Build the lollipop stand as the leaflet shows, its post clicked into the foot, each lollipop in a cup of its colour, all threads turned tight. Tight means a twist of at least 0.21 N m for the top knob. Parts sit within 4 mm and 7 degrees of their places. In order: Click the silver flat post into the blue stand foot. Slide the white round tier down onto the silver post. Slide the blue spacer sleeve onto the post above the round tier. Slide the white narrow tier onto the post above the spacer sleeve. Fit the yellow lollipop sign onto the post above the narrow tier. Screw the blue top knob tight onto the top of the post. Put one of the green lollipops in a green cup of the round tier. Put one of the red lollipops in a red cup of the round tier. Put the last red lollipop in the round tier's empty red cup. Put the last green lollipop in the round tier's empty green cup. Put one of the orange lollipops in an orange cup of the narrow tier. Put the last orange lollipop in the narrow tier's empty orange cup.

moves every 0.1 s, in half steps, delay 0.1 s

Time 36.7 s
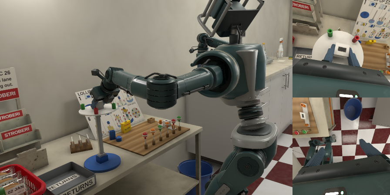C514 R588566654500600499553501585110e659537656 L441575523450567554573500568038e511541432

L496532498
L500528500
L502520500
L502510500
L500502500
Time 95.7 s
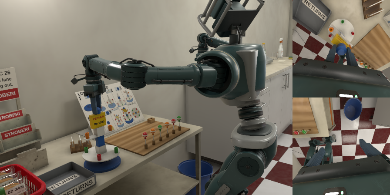C514 R588566654500600499553501585110e659537656 L443580521500600500546501589031e489533463

L500500502502614500500
L500500502502610500500
L500500504502584500500
L500500504502554500500
L500500504502540500500
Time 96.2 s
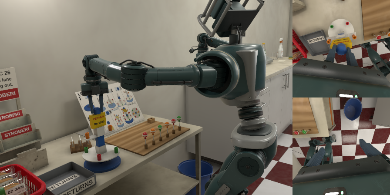C514 R588566654500600499553501585110e659537656 L442580521499600500596501529031e489534463

L500500502502538500500
L500500502502538500500
L500500504502544500500
L500500504500570500500e500496502
L500500504500598500500
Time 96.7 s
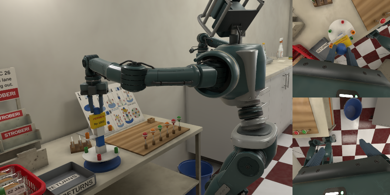C514 R588566654500600499553500585110e659537656 L442580521499600500599501488031e489534463

L500500502500610500500
L502500502500614500500
L502500502500614500500
L502500502500614500500e500494502
L502498502500614500500
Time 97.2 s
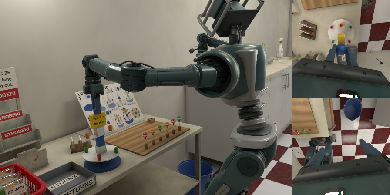C514 R588566654500600499553501585110e659537656 L442580521499600500539500408031e489535463

L502498502500614500500
L502498502500614500500
L502498502500606500500
L502498500500566500500
L502498500500524500500
